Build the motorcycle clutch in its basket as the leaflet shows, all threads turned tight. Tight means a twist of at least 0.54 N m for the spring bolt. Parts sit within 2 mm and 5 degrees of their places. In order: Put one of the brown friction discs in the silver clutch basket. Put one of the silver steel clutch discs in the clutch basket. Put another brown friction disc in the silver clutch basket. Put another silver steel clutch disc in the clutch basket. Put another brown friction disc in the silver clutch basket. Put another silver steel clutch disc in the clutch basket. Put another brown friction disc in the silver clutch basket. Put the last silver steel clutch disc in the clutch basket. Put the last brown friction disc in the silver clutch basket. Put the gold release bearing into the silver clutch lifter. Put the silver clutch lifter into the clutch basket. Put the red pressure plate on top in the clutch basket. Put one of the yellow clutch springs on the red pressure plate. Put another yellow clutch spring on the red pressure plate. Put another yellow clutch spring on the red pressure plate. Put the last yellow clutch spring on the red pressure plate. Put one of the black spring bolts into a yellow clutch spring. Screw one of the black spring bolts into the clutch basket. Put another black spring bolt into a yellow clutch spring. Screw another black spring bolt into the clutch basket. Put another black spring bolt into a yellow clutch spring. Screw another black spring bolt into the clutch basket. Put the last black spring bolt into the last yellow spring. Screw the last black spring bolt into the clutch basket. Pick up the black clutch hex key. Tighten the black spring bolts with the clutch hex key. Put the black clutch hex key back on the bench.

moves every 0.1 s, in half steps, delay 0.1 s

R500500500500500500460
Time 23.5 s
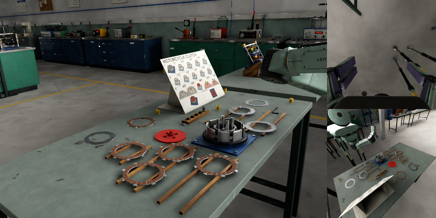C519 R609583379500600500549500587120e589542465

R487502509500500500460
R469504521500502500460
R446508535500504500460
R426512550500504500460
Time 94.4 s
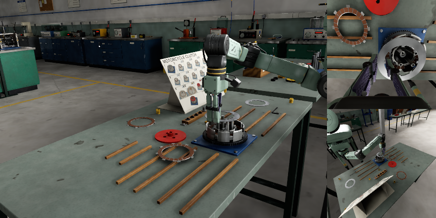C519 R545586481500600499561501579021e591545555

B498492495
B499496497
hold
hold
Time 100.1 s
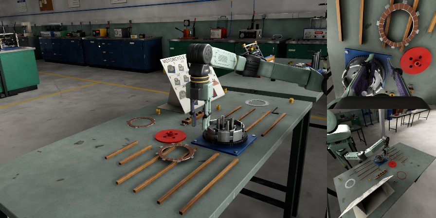C519 R530593484500600500409500541033e590555547

R473510495500420502500
R474510495500420500500
R473510497500420500500
R473510497500422502500
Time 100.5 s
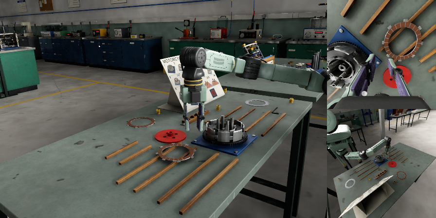C519 R524596483500600500403500474033e589557540

R473508497500422502500e499498476
R479506496500434500500
R484504499500452500500
R492504500500474502500
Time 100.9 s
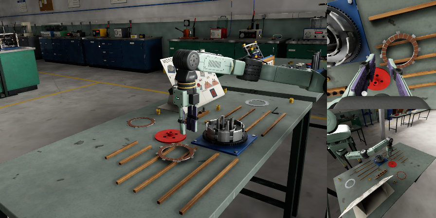C519 R519597482500600500427500432033e589557536

R498502500500490502500
R500500500
hold
hold
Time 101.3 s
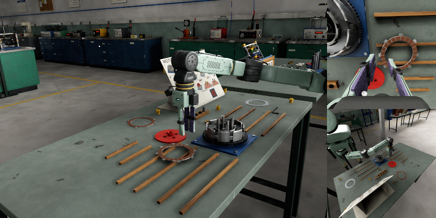C519 R518598482500600500436500423033e589557535

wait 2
R498518500
R498538500
R498552500498500498500
R498552500
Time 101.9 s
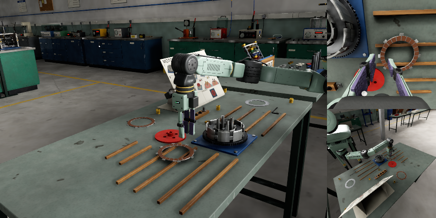C519 R518603482500600500436500424033e588561536

R500542500
R502530500e500508510
R500516500e501500506
hold
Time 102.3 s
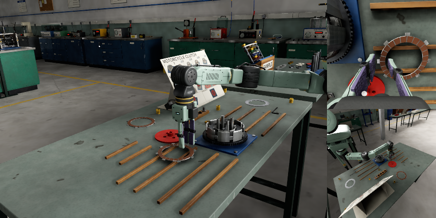C519 R518612482500600500436500423033e588564538

R500500500
R500500500500500500480
hold
hold
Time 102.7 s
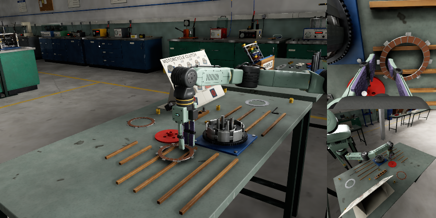C519 R517612482500600499436500424029e588564538

hold
hold
hold
hold
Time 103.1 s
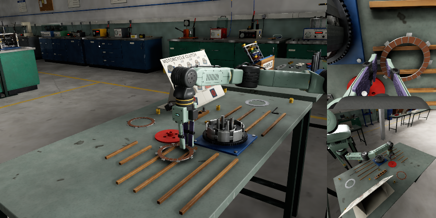C519 R517612482500600499436500423022e588564538

hold
hold
hold
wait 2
R500476500
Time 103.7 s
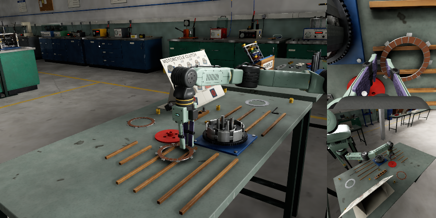C519 R517612482500600499436500423022e588564538

R504450501
R516430509
R532424518
R557430529e513466563
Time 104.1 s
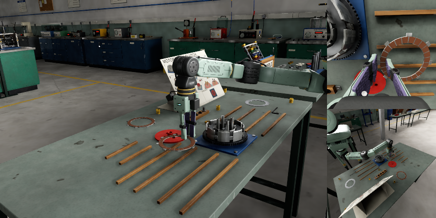C519 R520601484500600499436499424022e588560539

R577442539500498500500e525460591
R592458549e533460603
R598470551e536472599
R600478551e539484592
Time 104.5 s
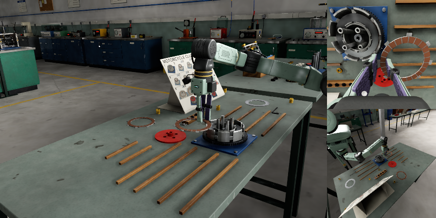C519 R537589493498600500436499423022e593552557

R598484549499498496500e546476585
R594490548e552468577
R587496546e548478568
R568500535e537494552
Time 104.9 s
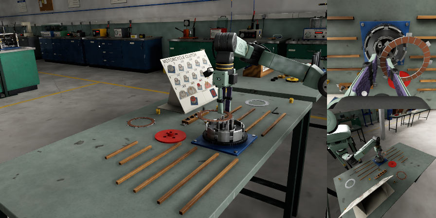C519 R560586505498600500437499423022e607546581

R543500522e522500530
R523500512
R507500503
hold
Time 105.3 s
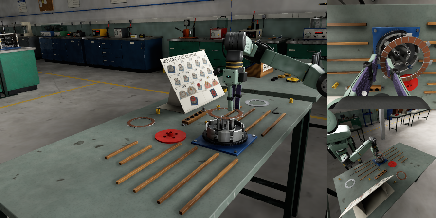C519 R566586508499600499437499422022e610546585

R500500500
hold
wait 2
R500520500500498498500
R500540500500496498500
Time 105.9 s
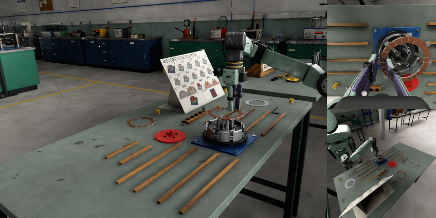C519 R566586508500600499437499422022e610546585

R498544500
R498538500500498500500
R500534500e499512504
R502528500e501506504
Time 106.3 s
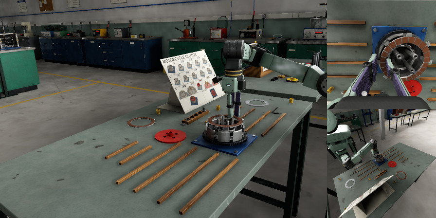C519 R566596508501600500439500421022e609551586

R500516500
hold
hold
hold
